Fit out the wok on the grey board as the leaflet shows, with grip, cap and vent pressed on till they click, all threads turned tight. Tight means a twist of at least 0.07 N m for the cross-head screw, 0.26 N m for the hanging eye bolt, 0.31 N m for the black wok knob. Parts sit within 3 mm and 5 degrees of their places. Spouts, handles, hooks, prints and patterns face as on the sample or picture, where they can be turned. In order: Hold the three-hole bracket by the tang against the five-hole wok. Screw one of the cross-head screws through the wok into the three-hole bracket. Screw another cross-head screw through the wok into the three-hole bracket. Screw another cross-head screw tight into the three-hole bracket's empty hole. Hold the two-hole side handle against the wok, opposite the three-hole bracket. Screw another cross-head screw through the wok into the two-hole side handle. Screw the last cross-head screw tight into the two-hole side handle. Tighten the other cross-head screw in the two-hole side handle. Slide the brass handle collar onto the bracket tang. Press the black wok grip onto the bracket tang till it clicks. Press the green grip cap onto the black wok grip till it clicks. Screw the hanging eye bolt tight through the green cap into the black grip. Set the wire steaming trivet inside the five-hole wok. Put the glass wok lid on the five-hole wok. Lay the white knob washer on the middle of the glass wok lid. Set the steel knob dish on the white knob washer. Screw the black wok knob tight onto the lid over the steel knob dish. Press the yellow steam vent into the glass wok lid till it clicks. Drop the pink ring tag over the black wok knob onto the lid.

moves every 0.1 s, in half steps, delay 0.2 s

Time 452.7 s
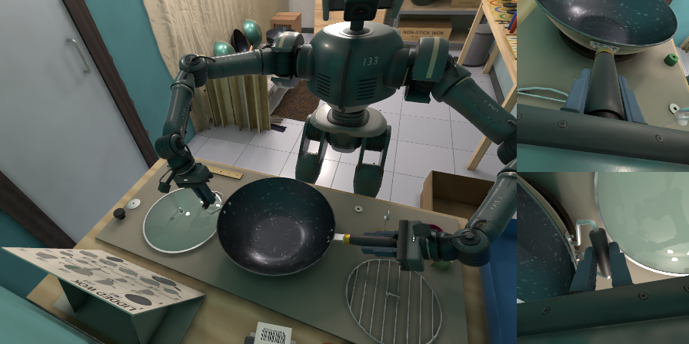C544 R445666387530594487413533537017e438594466 L549663341416541536539500592031e647623373

L498500500
R506500499 L496502502
R508500499 L494502501
R508500497 L494502503
R508500497 L492502503
R511500495 L489504505
R513500495 L487504507
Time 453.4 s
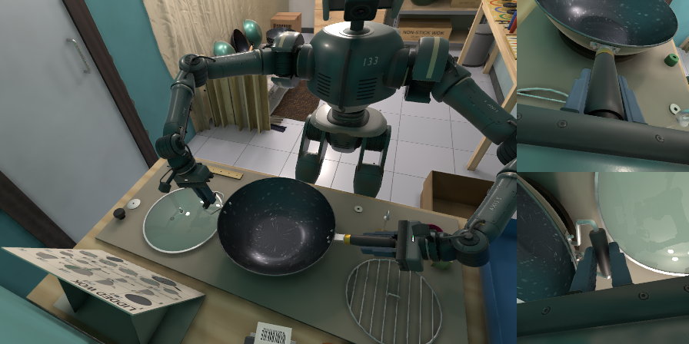C544 R445666387530594487413533537017e438594466 L549663341416541536539500592031e647624373

L485504508
R515500494 L481506510
R517500492 L479506512
L476508513
R519500490 L474508515
L472508515
R521500490 L470508517
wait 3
L468508518
R521502488 L468510518
L465510520
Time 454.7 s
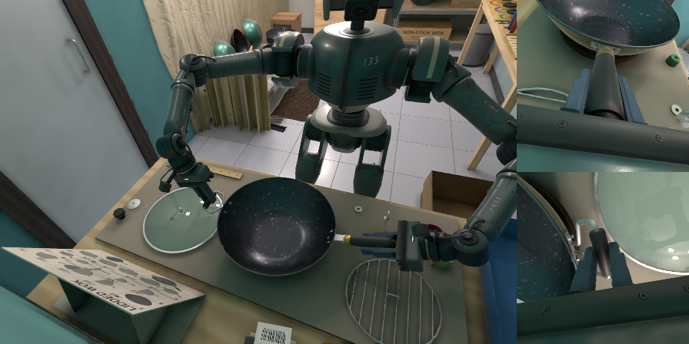C544 R445666387530595487413533538017e438594466 L549664341416541535539500592031e647624373

R523500489 L466510518
hold
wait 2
R513500491 L468508518
R504500496 L472508517
R506500497 L478506514
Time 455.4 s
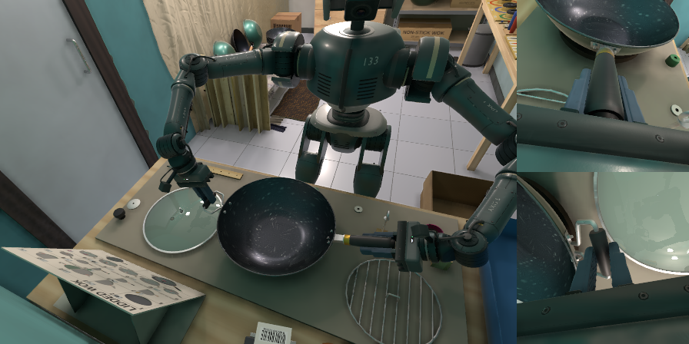C544 R445666387529595487413532538017e438594466 L548664341416541536539500592031e646624373

R510502497 L487504511
L491502509
L495502507
L500500504
L504500502
L504498500
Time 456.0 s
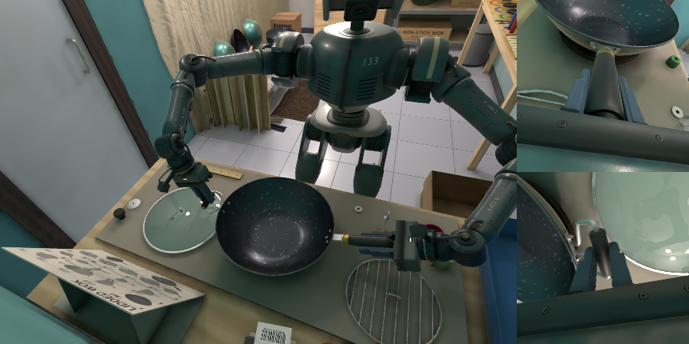C544 R444666387529595487413532537017e438594466 L548664342416541535539500592031e647624373

L504498500
hold
hold
hold
L502498498
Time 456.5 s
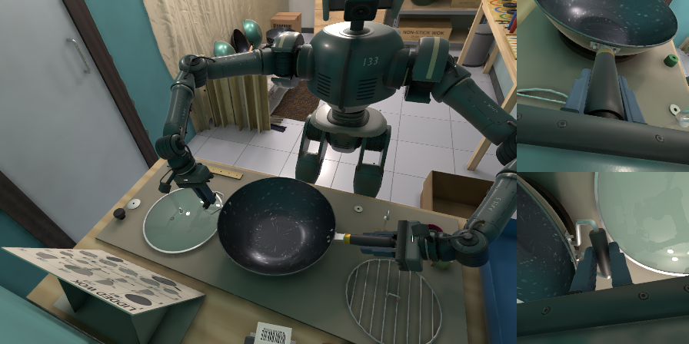C544 R445666387530594487413533537017e438595466 L549664342416541536540500592031e647624373

L504498498
L504498496
L504498496
hold
L504498498
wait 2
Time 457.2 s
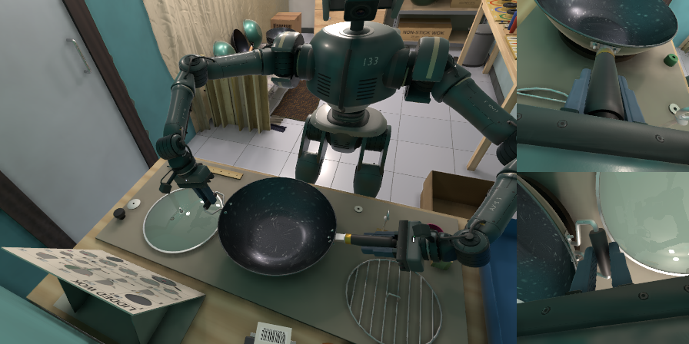C544 R446666387531594487413533537017e438595466 L549663341416541536540500592031e647624373

L504500498500500500517
hold
hold
L500500500
hold
hold
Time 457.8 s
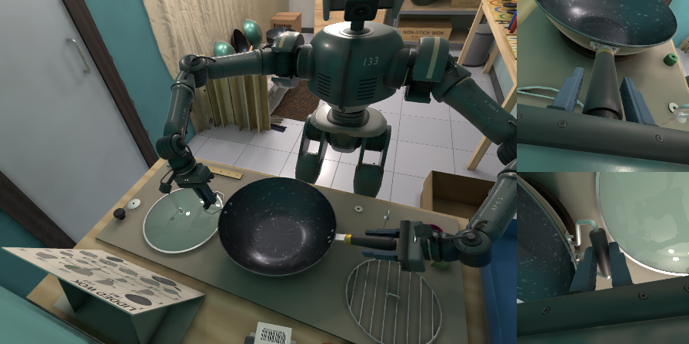C544 R446666387530594487413533537017e438594466 L550663341416541536539500592048e648624373

L500498500
L502488500
L504474498496502500500
L506460503484506498500
L505456511468512498500
L499470522450520496500
L493488529436528495500e518466502
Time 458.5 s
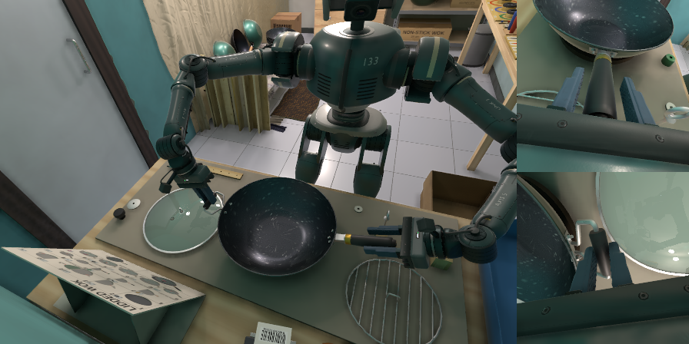C544 R446666387530594487413533537017e438595466 L550658341417543536541504591048e649621373

L490500533432534494500e506470497
L490504535435540490500e502470496
L487504541437542489500
L484502547441546487500
L482504554443548485500
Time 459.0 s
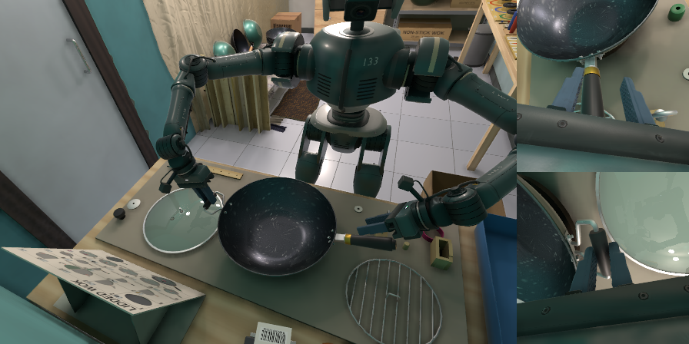C544 R446666387530594487413533537017e438595466 L549655349428565526564545563048e652613373

L479504562444548483500
L473504571444550483500
L471504577446552482500
L468504587450554478500
L465506595457556475500
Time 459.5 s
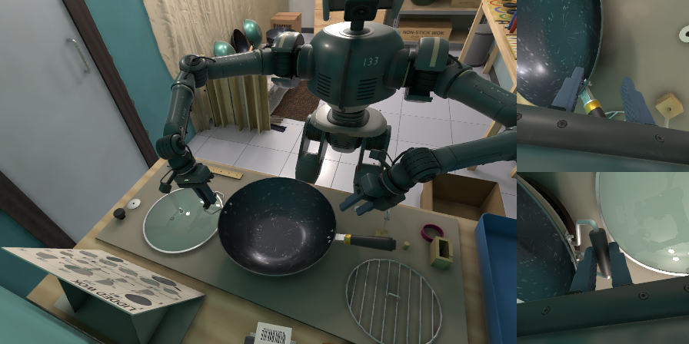C544 R446666387530594487413533537017e438595466 L543656365447584512585553501048e646607370

L464512600459558473500e380464478
L464522598463558471500e367468486
L465534595467554472500e357478499
L467548589473546475500e366494508
L476558566482534482500e393508516
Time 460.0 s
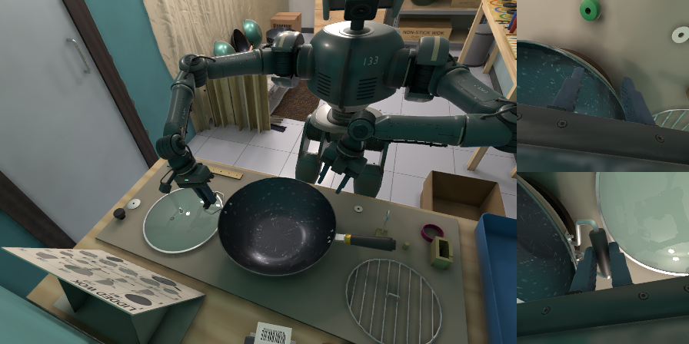C544 R446666387530594487413533537017e438594466 L534659390471596496577521440048e619598364

L485562541491522489500e432526514
L494554519497510494500e467526506
L499538506
L500518500
hold
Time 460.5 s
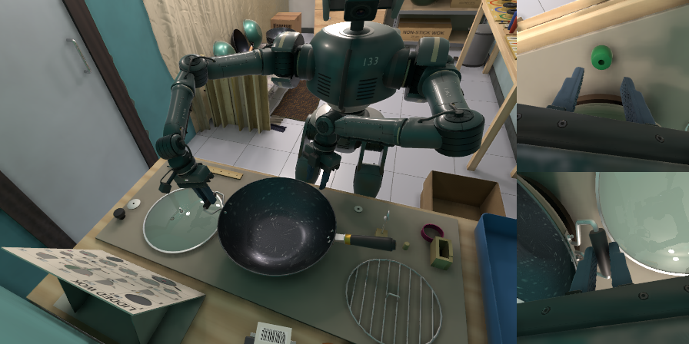C544 R446666387531594487413533537017e438595466 L529673405483598487559500419048e595601367

L500500500
hold
L500500500
L500506502
L498514504
L498522504
L498526504500500502500
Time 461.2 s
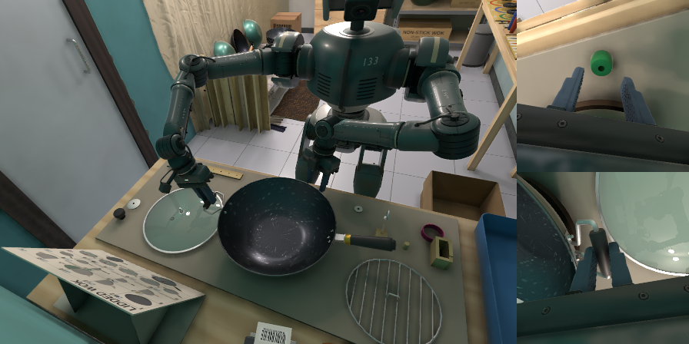C544 R446666387531594487413533537017e438595466 L529676405484598488559500419048e595603367

L500528502
L500528502
L500524500
L500518500
hold
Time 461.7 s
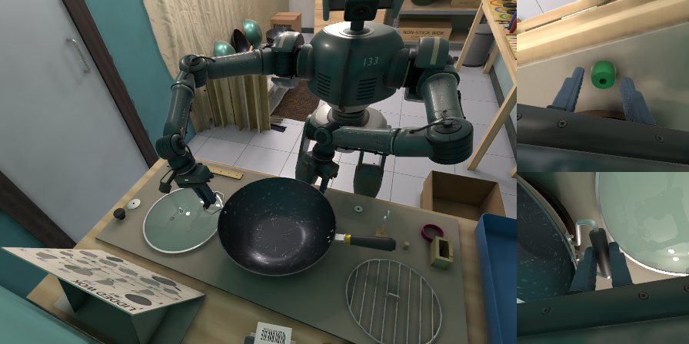C544 R446666387531594487413533537017e438595466 L528683406483598488559500420048e593607367

L500502500
hold
hold
L500500500500500500460
L500500500500500500460
L500500500500500500460
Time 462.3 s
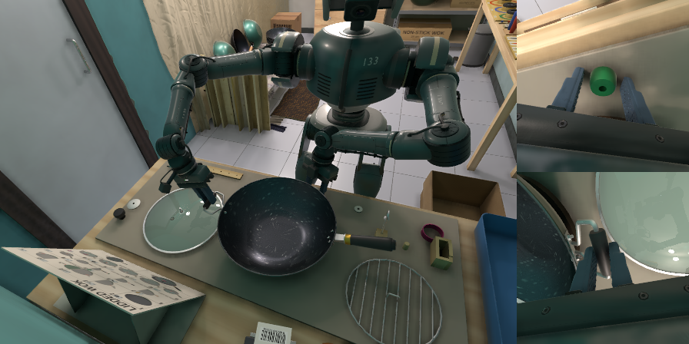C544 R446666387531594487413533537017e438595466 L528685406483598487559500420048e593608367

L500500500500500500465
hold
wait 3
L500488500
L502470498502498500500
L505446493507488507500
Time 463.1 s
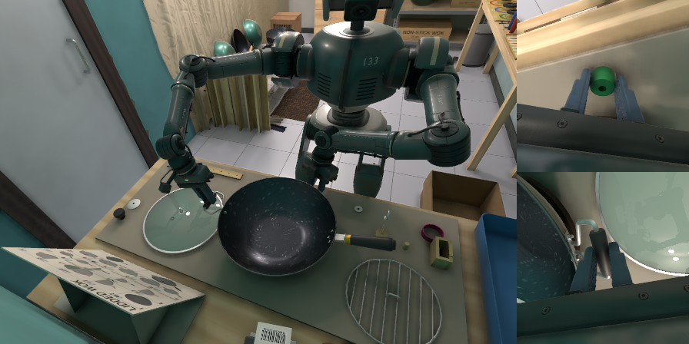C544 R446666387531594487413533537017e438595466 L528685406483598487559500419031e593608367

L510426483513474514500
L513408473520460520500
L518400466527450525500
L523398458533444526500
L528402453537444525500
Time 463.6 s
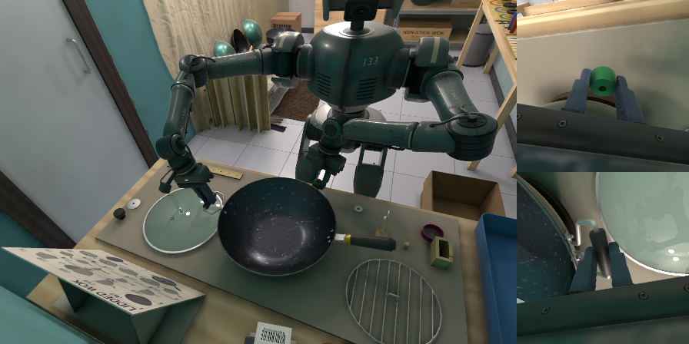C544 R446666387531594487413533537017e438595466 L530670403476597493572513432031e604602365

L533414441542444523500
L540428430546442521500
L548448419548442522500
L553466412548444520500
L555484408548450518500
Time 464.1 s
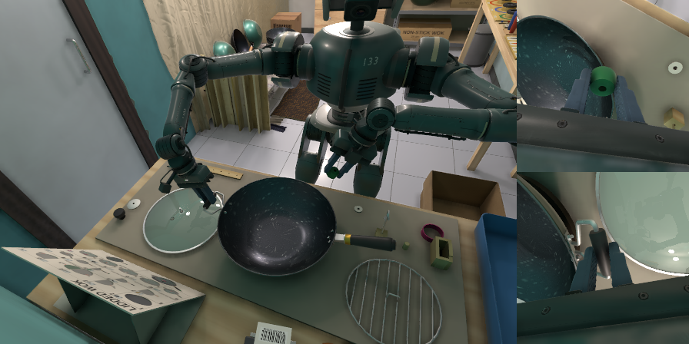C544 R446666387531594487413533537017e438595466 L539645388454589508588546486031e637600366

L555494406549454514500
L557498406551458512500
L557498406553460510500
L559504406557462509500e520508514
L557510406558464507500e505510505
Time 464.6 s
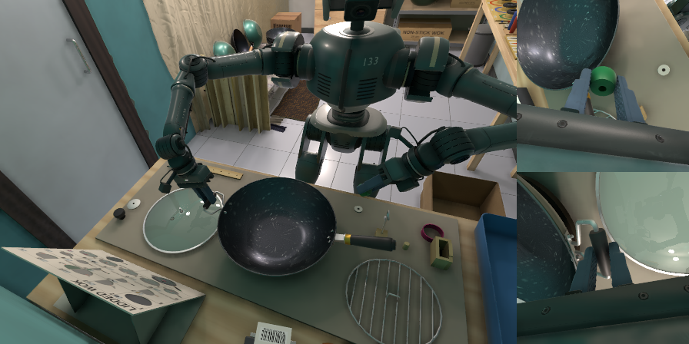C544 R446666387531594487413533537017e438595466 L553640363435574520572550547031e660606377

L555522410558464507500
L552536418558468505500
L545548429552474504500
L535556444540480501500
L520550468522490501500
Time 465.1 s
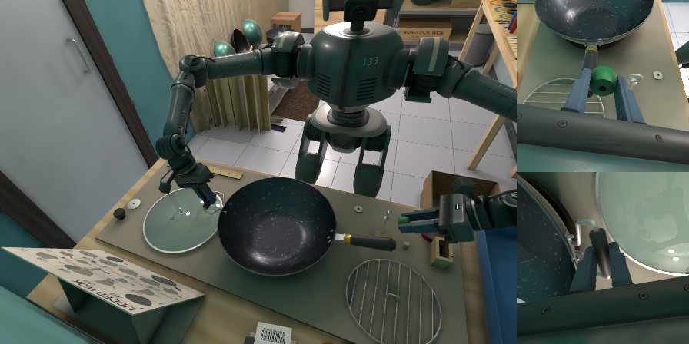C544 R446666387531594487413533537017e438595466 L569644339422554532547517587031e661611378

L507536489508496499500
L502518500
hold
L500502500
hold
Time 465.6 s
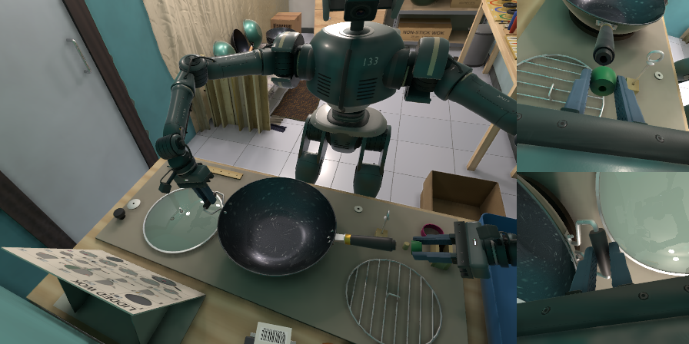C544 R446666387531594487413533537017e438595466 L574655331419547535539499592031e656617376

L498500500
L496496502
L490494501500502502500
L486496502
L483498504
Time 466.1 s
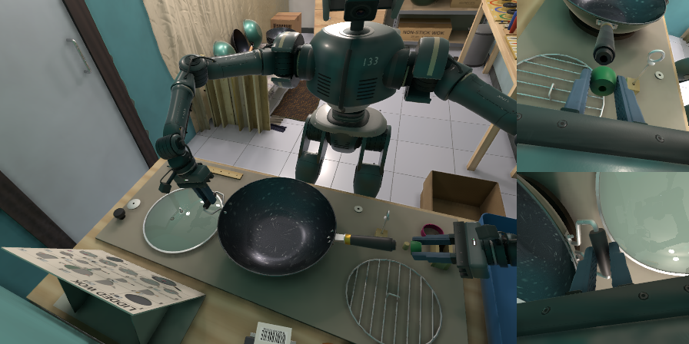C544 R446666387531594487413533537017e438595466 L573655331419547534539499592031e656617376

L483500504
L485502506500502500500
L485504506
L485504506
L485504506
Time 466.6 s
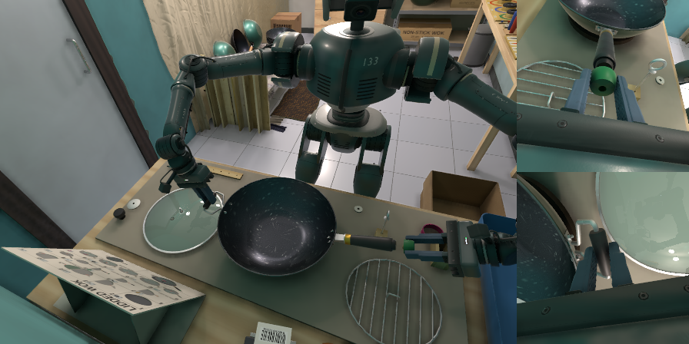C544 R446666387531594487413533537017e438595466 L569655332419546536540500592031e654617375

L487504507
L487506507
L485506506
R502500498 L485504506
R506500497 L485504506
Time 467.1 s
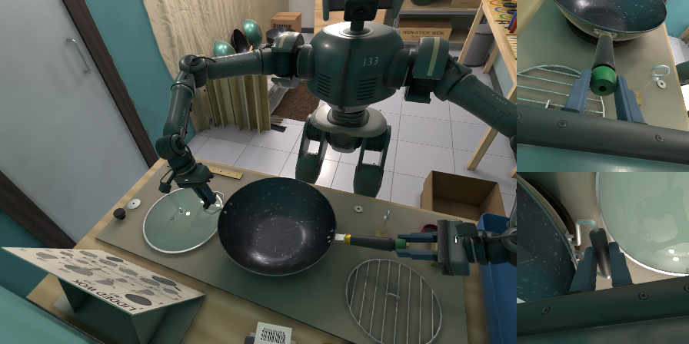C544 R446666387531594487413533537017e438595466 L565656334419546536540500591031e653618375

R508500497 L483504508
R513500495 L477506509
R515500492 L472508513
R519500490 L468508514
R521500490 L464510516
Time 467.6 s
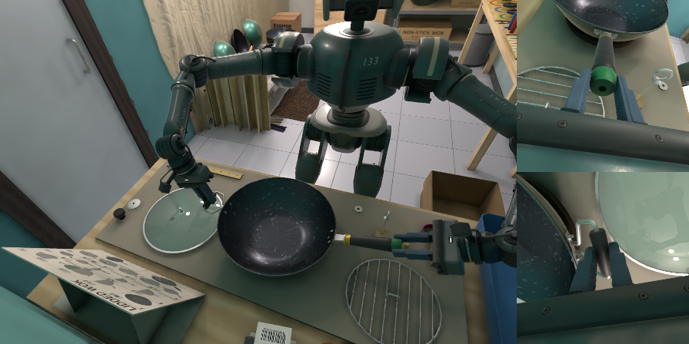C544 R445666387531594487413533537017e438595466 L564656334419547536540500592031e652618374

R523500489 L462512518
hold
L463510520
hold
hold
R515500492 L466510516502500502500
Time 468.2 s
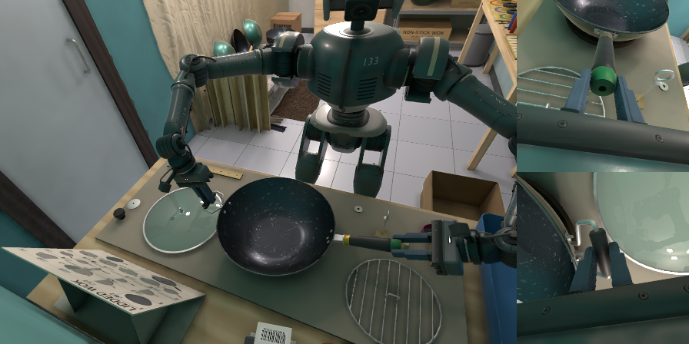C544 R445666387529595487413532538017e438595466 L563656334419547535540500592031e652619374

R506500497 L470508515
L476506513
R510502497 L487504509
L493502507e500494498
L498500504
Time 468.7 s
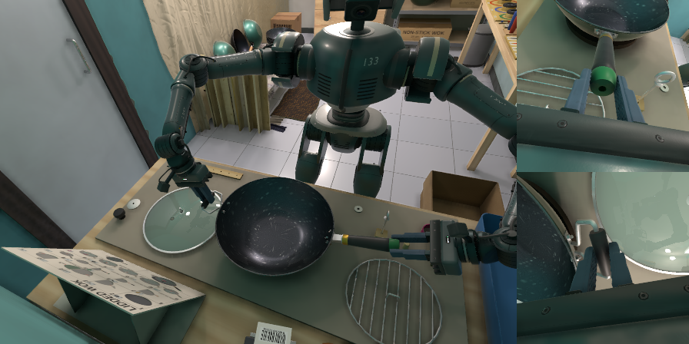C544 R444666387529595487413532537017e438595466 L563657335419547535540500592031e652619374

L502498500
L506496497
L508496497
R506500499 L510496497
L508496497
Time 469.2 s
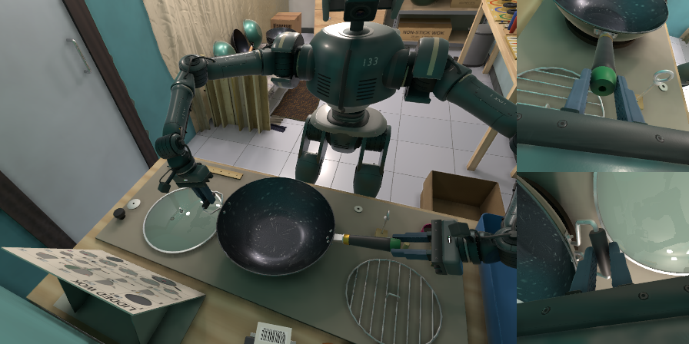C544 R445666387530595487413533537017e438595466 L564656334419547536540500591031e652618374

hold
hold
L504498496502500502517
hold
hold
L500498500500500500500
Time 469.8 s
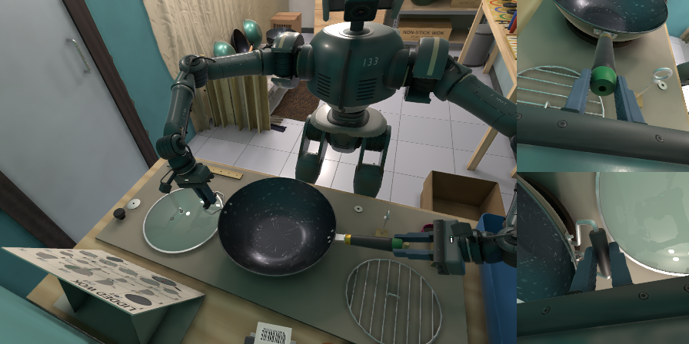C544 R446666387530594487413533537017e438595466 L564656334419547536540500591033e653618374

hold
hold
L502500500
L510496497
L523492493496502500500
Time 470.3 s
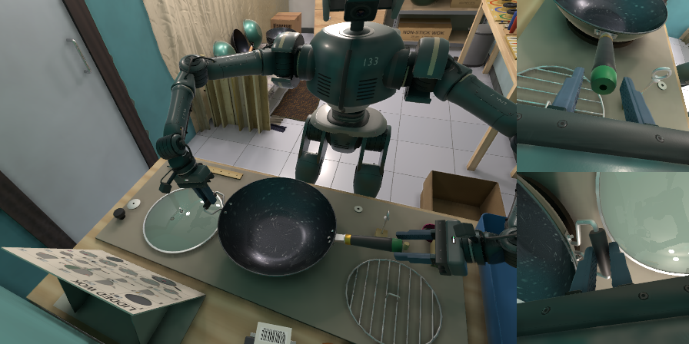C544 R446666387530594487413533537017e438595466 L565656334419546536540500592048e653617374

L529486497480508496500
L525480507465518490500
L514480520453526484500
L501482528448532482500
L494484532446538480500
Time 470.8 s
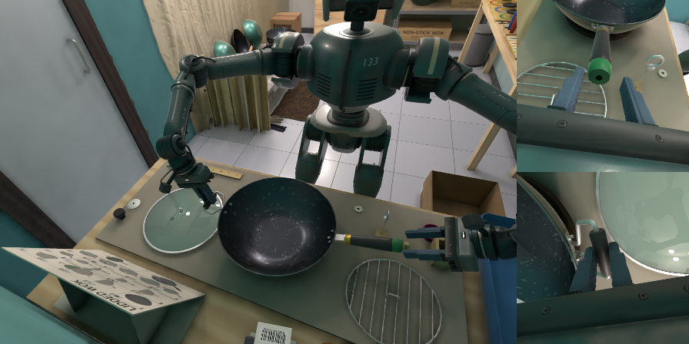C544 R446666387530594487413533537017e438595466 L570653334423554534546510588048e656614376

L492482533448540480500
L494482532452542478500
L494480532456544477500
L494480532459548475500
L494480532463550473500e472468485
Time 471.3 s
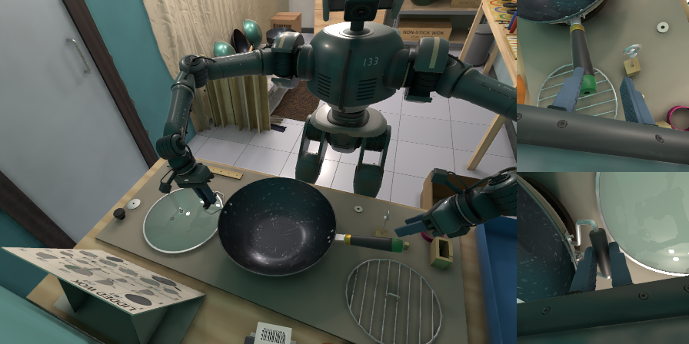C544 R446666387530594487413533537017e438595466 L569648342445580524575535556048e658607376

L494478532467552472500e466464482
L494478532469552470500
L496478532471554470500
L496482530477552469500
L495500526483546472500
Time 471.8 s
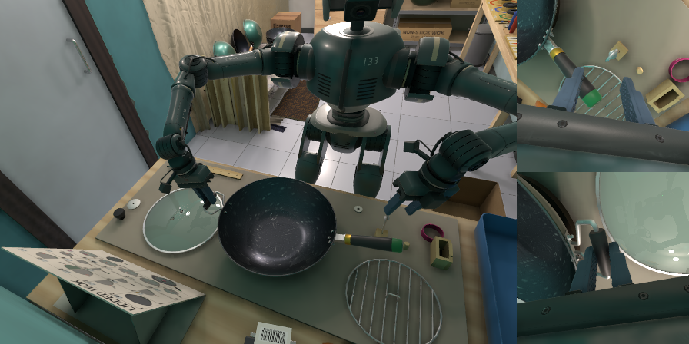C544 R446666387531594487413533537017e438595466 L568643350476596511597524504048e651599372

L495522522488536479500
L499534512493520487500
L500530504
L500518500
hold
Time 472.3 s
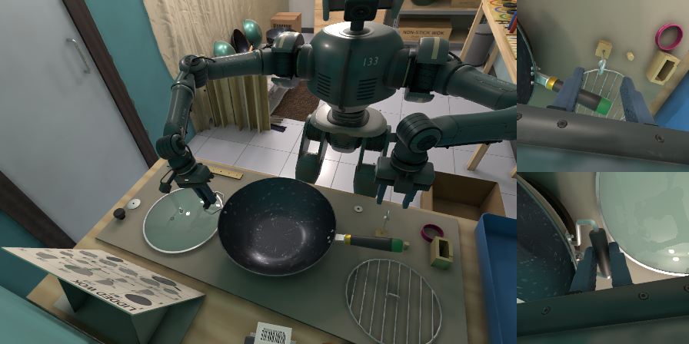C544 R446666387531594487413533537017e438595466 L567645356500600500594500467048e641596368

hold
hold
L500508500500500500470
L500516498500502500500
L500522498
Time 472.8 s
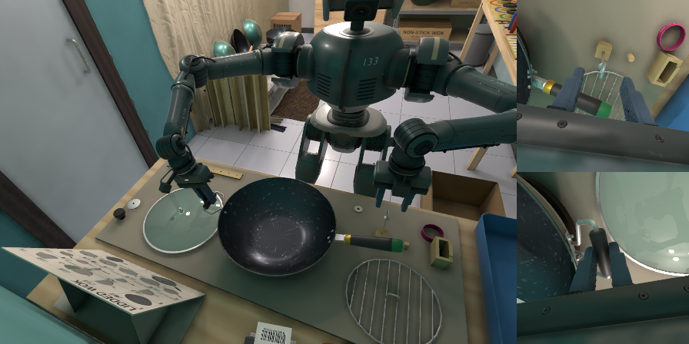C544 R446666387531594487413533537017e438595466 L567647356500600500594500466046e641597368

L498526498
L498528498
L500528500
L500522500
L500518500
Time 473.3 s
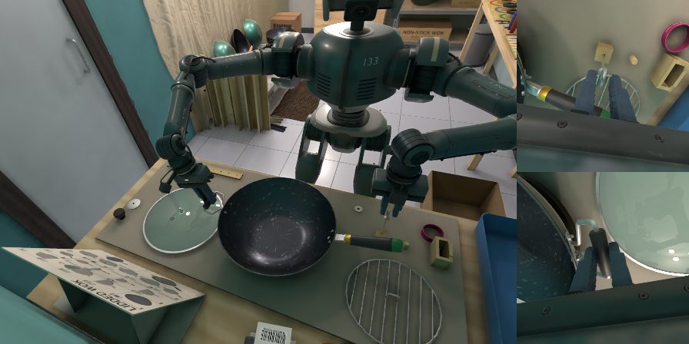C544 R446666387531594487413533537017e438595466 L567654356500600500594500466018e641599368

hold
hold
hold
L500500500500502500482
hold
L500500500500500500500
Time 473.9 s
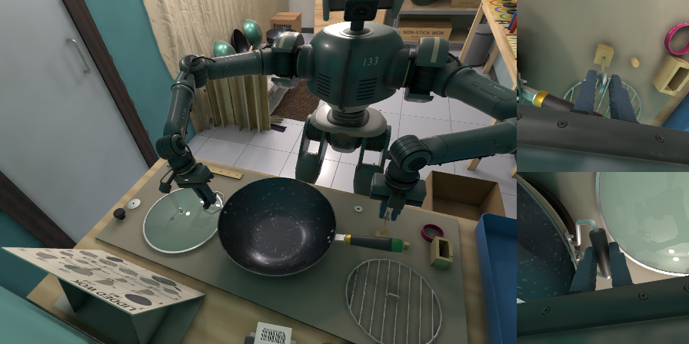C544 R446666387531594487413533537017e438595466 L567657356500600500594500466018e641601368

hold
hold
hold
L500488500
L500474500
L500460502
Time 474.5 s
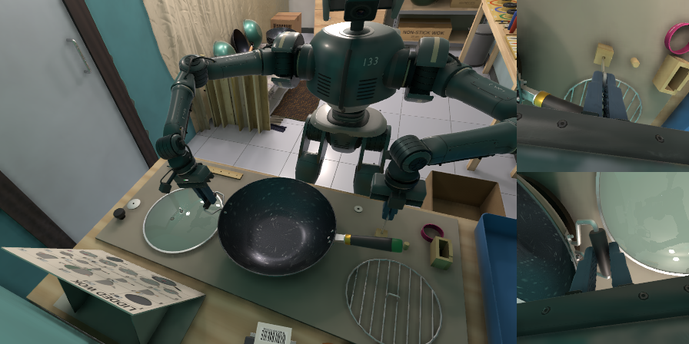C544 R446666387531594487413533537017e438595466 L567657356500600500594500465004e641601368

L498452502e502472502
Re500498498 L498444500
L500444498502494502500
L509458489507468511500
L521476478512440518500
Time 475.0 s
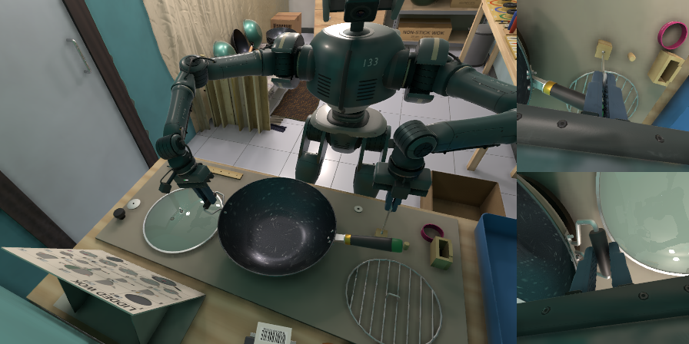C544 R446666387531594487413533537017e438595466 L567646356500600500594500465004e641596368

L525492473518426522500
L523500473520422522500
L525504473524422519500
L525502473530422518500
L525502473534424518500
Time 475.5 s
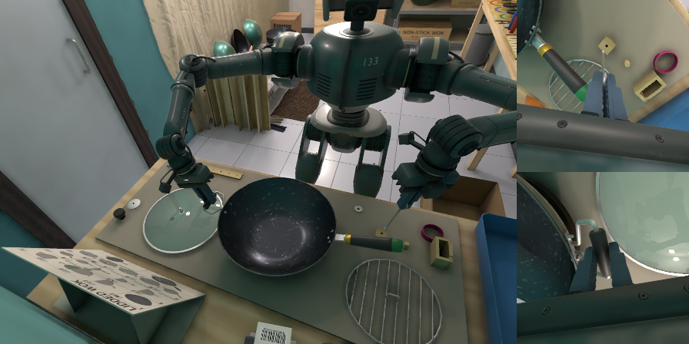C544 R446666387531594487413533537017e438594466 L572640351482598508597516516004e651597372

L525502475536426516500
L525502473541428513500
L525500473543428511500e526506519
L525502473547430510500e520502516
L525500473551434510500
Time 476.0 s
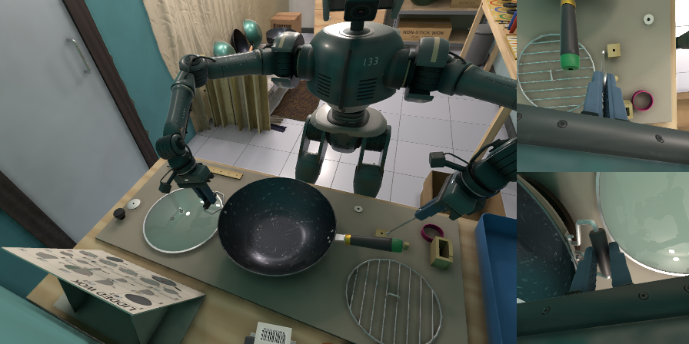C544 R446666387531594487413533537017e438594466 L578641343458589518560512579004e661601378

L525500473555436509500
L528500471558438507500
L527500473560442505500
L527498473564446504500
L527498473566448502500
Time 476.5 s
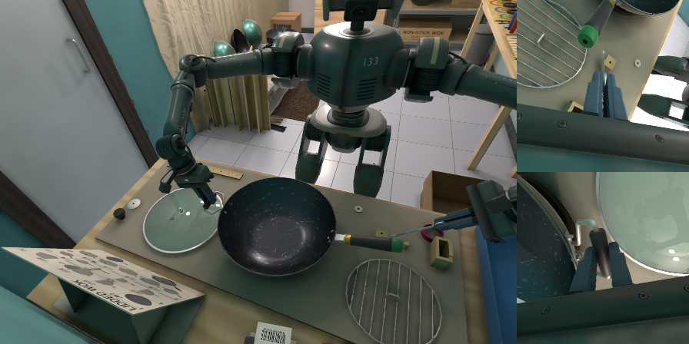C544 R446666387531594487413533537017e438594466 L586641336437573527504469595004e665603381

L526498471568452502500
L528498471572456500500
L528498471575460499500
L528496471577462499500
L527500473575466497500
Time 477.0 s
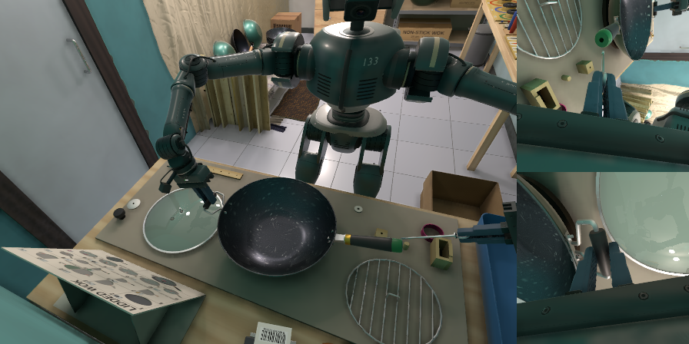C544 R446666387531594487413534537017e438594466 L593640328421552534469420551004e663607379

L521508476571472496500
L510520483563480497500
L497526494538488500500
L488526501514496500500
L491514505
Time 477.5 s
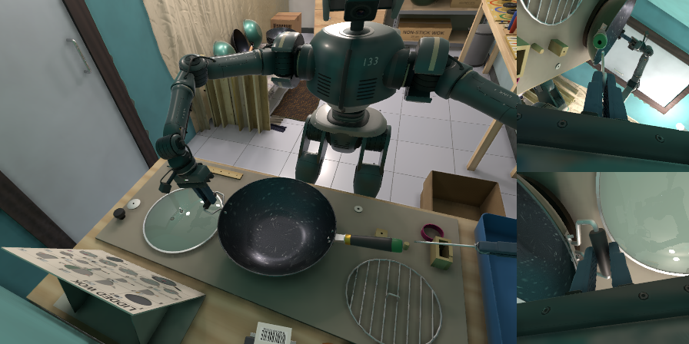C544 R446666387531594487413534537017e438594466 L599642321412529537462409481004e655612374

L496506502
hold
L500500500
hold
L496502500498498500500
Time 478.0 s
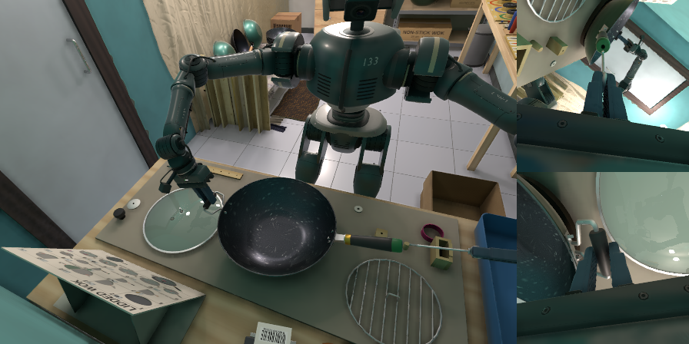C544 R446666387531594487413534537017e438594466 L597646321411527538463411475004e653614374

L490504499498496498500
L488506499498496496500e506490501
L486506500496496496500
L486506502
L485506504
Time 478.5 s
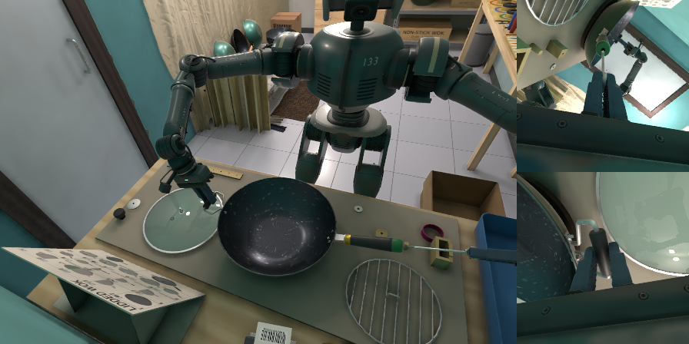C544 R446666387531594487413534537017e438594466 L596646321411528536462411475004e654614374

L485504506
L483504508
L477506509
L475508511
L470510513
